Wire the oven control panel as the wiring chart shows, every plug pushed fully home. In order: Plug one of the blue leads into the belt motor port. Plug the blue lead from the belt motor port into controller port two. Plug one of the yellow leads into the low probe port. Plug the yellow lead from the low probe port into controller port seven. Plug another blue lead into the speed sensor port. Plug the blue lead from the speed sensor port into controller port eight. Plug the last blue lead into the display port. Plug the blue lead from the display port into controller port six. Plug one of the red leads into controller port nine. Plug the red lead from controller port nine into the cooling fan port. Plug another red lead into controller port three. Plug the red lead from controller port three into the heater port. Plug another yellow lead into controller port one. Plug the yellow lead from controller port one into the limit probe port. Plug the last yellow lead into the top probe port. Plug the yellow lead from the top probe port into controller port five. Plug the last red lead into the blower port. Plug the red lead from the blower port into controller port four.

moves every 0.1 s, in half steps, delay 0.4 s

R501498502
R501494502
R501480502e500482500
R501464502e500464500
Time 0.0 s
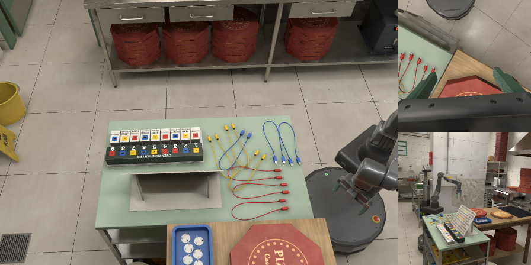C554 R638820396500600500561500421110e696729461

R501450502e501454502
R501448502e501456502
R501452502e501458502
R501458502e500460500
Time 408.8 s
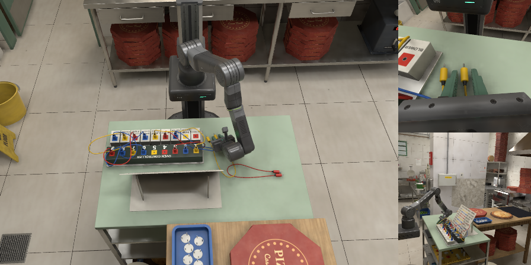C554 R516880514469557576593500538026e527769519

R498498501
hold
hold
hold
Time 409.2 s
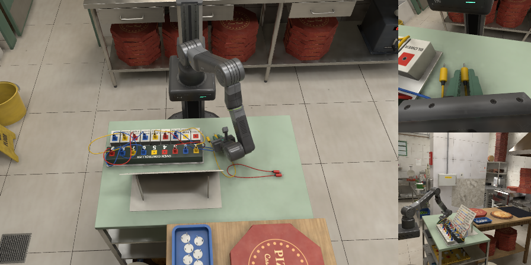C554 R516880514468557576592500538014e527769519

hold
hold
R497498502
R495498503
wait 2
R501486502497498499500
R505470502496494498500
R510458501495492496500
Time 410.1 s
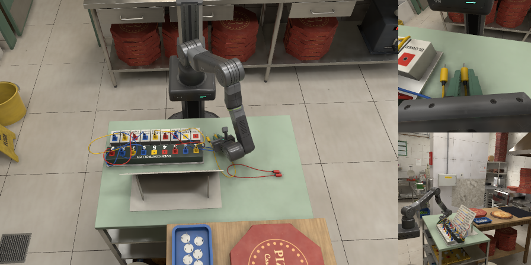C554 R516880514468557576592500538014e527769519

R512452500494488494500
R518448499495480491500
R528446500495472491500
R537450500498464492500
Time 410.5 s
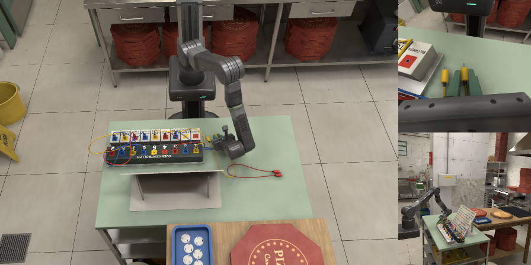C554 R516877514467558574592500540014e527766521

R542454497500460491500
R544460496500458491500
R543464494501458493500
R541462491502456492500
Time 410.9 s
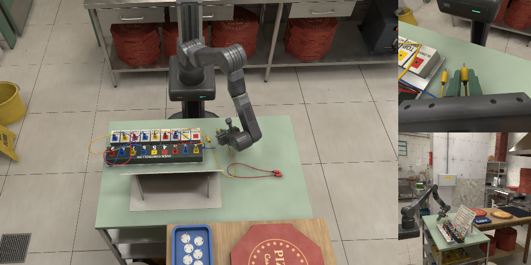C554 R521867514461563567585497553014e530756529

R540456485502456492500
R536448478501460493500
R529442470501462493500
R524436466498464492500
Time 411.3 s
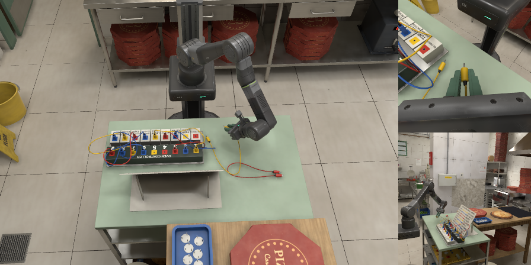C554 R530858512446566552564492576014e537751539

R521434465496468493500
R520434466496470493500
R520434466496472493500
R521432468495474496500
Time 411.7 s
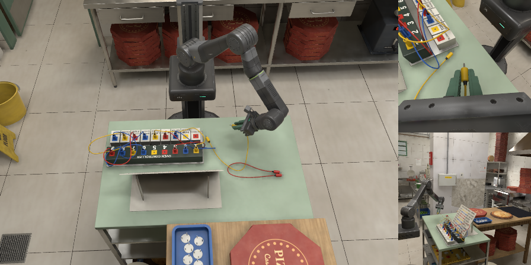C554 R538848507436569535538488592014e540747547

R521432468495474496500
R519432469495476496500
R516430471496476498500
R514430472495476498500
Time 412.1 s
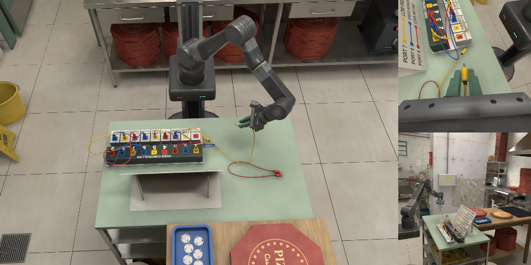C554 R543833499434573518515489598014e538741553

R515428473496476500500
R513426474496476500500
R510424476495476503500
R506424478496478505500
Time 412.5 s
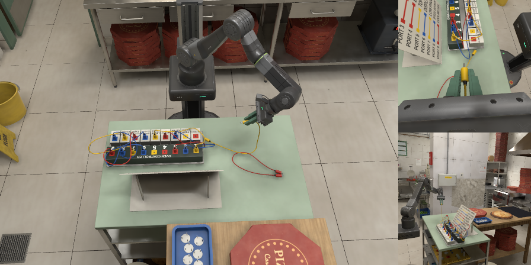C554 R548819492434575504496492600014e536737557

R504424479496478505500
R501424477496480505500
R496424477494482506500
R492424474494484506500
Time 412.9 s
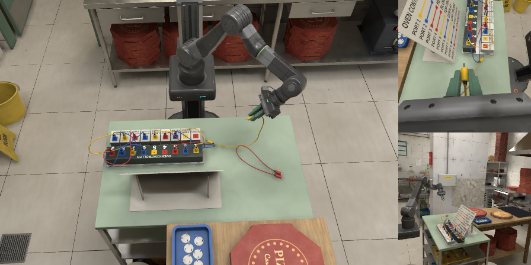C554 R551801485434574488477496597014e533733561

R491424475495484507500
R490424474495486507500
R489426476495488507500
R488426479495490507500
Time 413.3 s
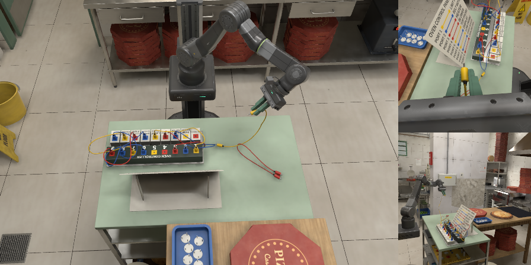C554 R552787481434572477464497593014e532731563

R487428482494490506500
R487434482494492506500
R486438483494494506500
R487446485495494507500
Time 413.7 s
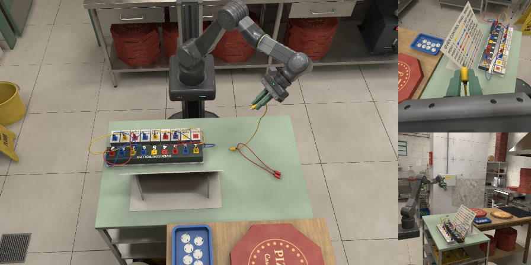C554 R550771475434568468455498589014e530730563

R489452488496496505500
R488458491496498505500
R488464491496498505500
R490470494
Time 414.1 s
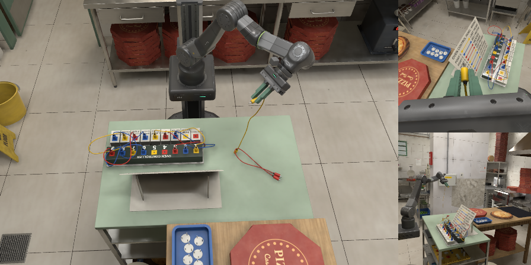C554 R548757470433563462450499586014e529730562

R491476496498498501500
R491484496
R492494498498500501500
R493498499
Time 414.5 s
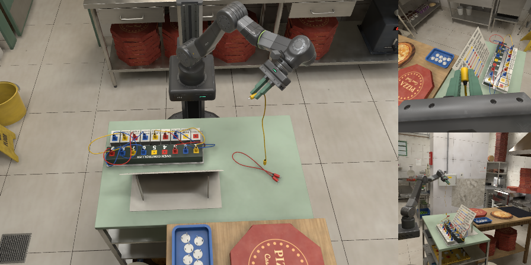C554 R546748468431560458448499585014e529731561

hold
hold
hold
hold
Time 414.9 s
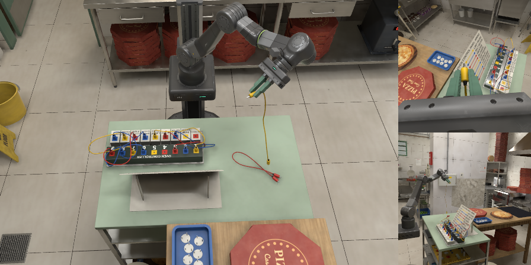C554 R545745466431559457447500585014e529731560

hold
hold
hold
hold
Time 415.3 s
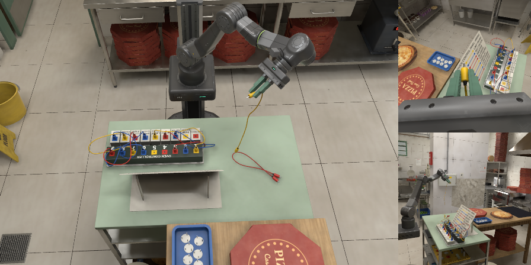C554 R544745466431558457447500585014e529731560

hold
hold
hold
hold
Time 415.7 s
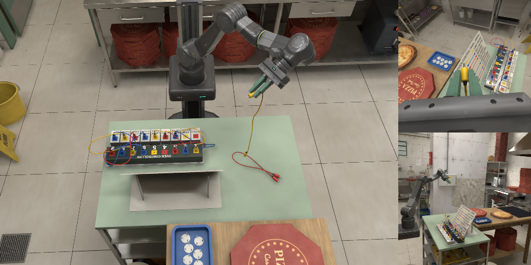C554 R544745466431559457447500585014e529731560

hold
hold
hold
hold
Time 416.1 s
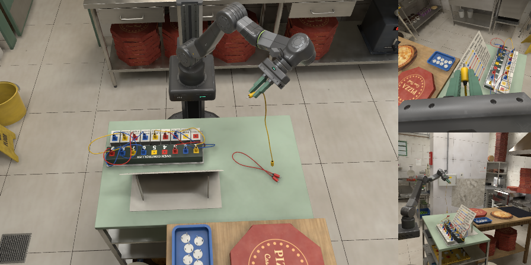C554 R544745466431559457447500585014e529731560

hold
hold
hold
hold
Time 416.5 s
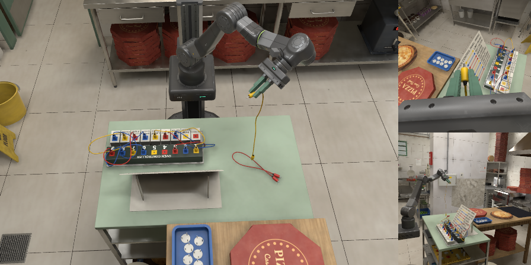C554 R544745466431559457447500585014e529731560

hold
hold
hold
hold
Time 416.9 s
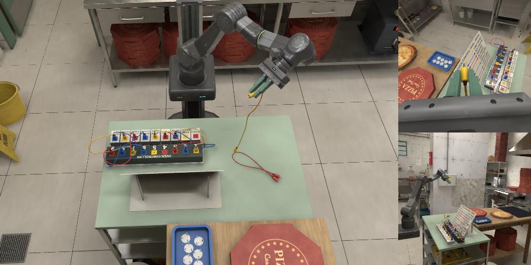C554 R544745466431559457447500585014e529731560

hold
hold
hold
hold
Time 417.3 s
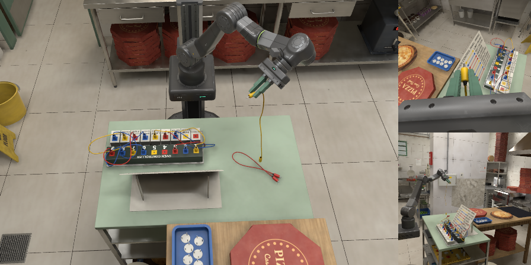C554 R544745466431559457447500585014e529731560

hold
hold
hold
hold
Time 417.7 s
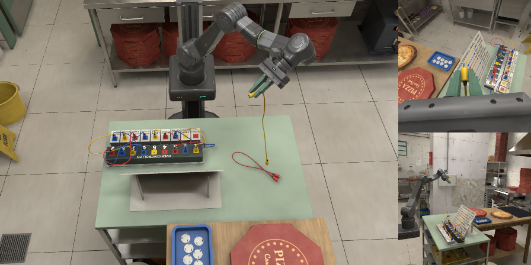C554 R544745466431559457447500585014e529731560

hold
hold
hold
hold
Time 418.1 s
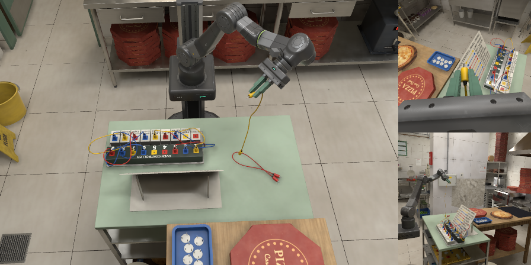C554 R544745466431559457447500585014e529731560

hold
hold
hold
hold
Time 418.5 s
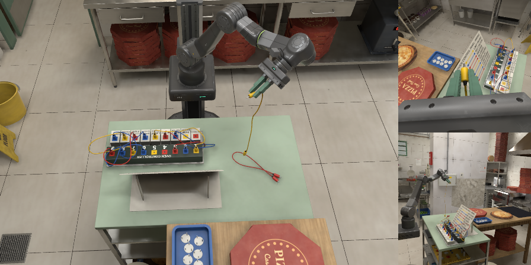C554 R544745466431559457447500585014e529731560

hold
hold
hold
hold
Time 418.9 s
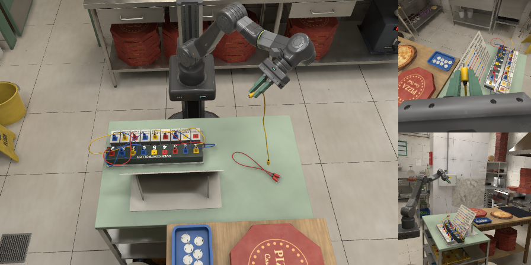C554 R544745466431559457447500585014e529731560

hold
hold
hold
hold
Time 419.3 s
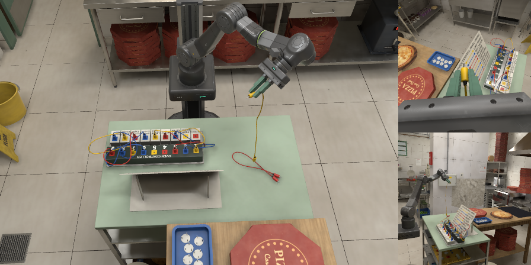C554 R544745466431559457447500585014e529731560

hold
hold
hold
hold
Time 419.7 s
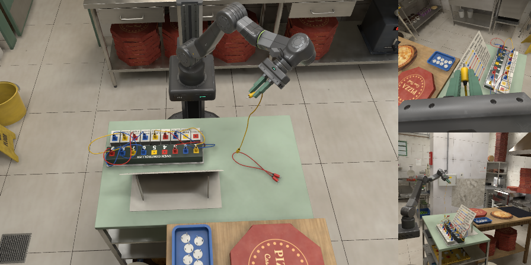C554 R544745466431559457447500585014e529731560

hold
hold
hold
hold
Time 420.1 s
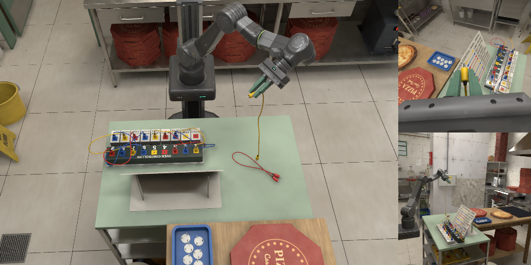C554 R544745466431559457447500585014e529731560

hold
hold
hold
hold
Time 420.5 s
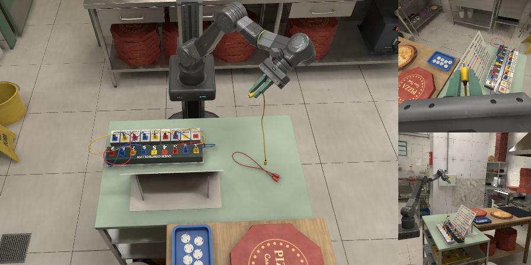C554 R544745466431559457447500585014e529731560

hold
hold
hold
hold
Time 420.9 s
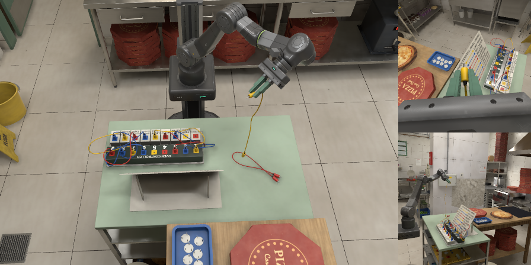C554 R544745466431559457447500585014e529731560

hold
hold
hold
hold
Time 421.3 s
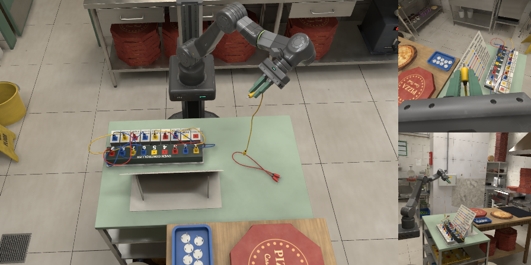C554 R544745466431559457447500585014e529731560

hold
hold
hold
hold
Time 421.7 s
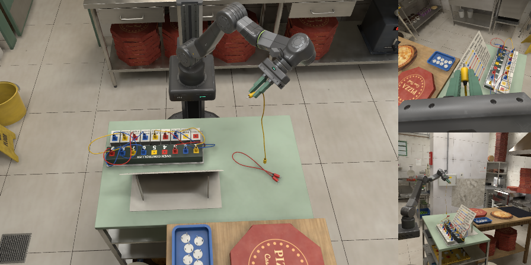C554 R544745466431559457447500585014e529731560

hold
hold
hold
hold
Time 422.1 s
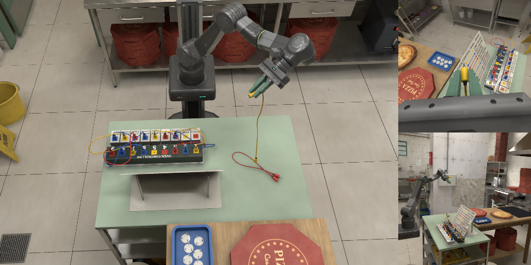C554 R544745466431559457447500585014e529731560

hold
hold
hold
hold
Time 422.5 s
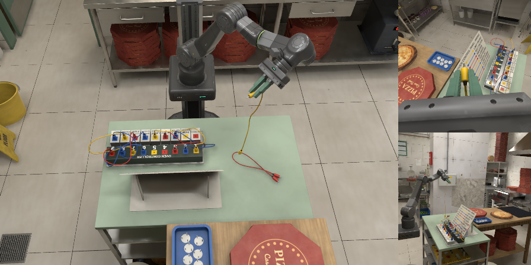C554 R544745466431559457447500585014e529731560

hold
hold
hold
hold
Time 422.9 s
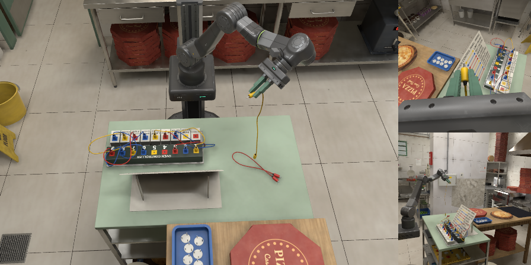C554 R544745466431559457447500585014e529731560

hold
R505498520
R511498540499500498500
R514494554489502497500
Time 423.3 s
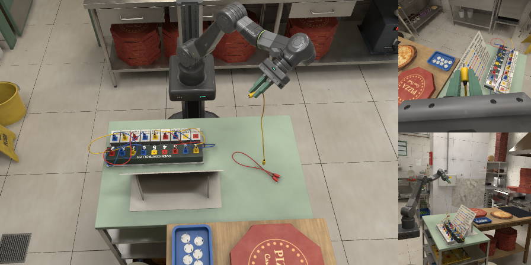C554 R544745466431559457447500585014e529731560

R514492557480504493500
R517494559479498484500
R518496561483490473500
R518498556486482462500
